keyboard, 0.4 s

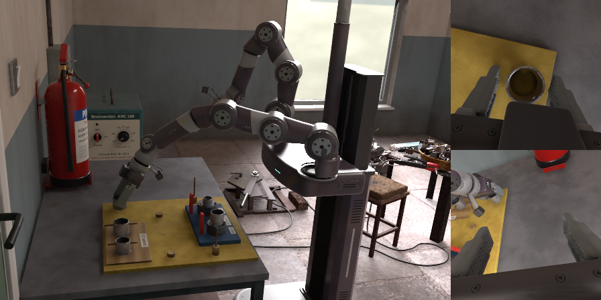R -105 528 1785, -75 52 -40, -37 17 92, 94. L -327 715 1503, -48 87 -14, -28 0 96, 68. Base. Camera 760, 2 33 95, 100 -5 0

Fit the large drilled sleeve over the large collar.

L> a1 f2 x32
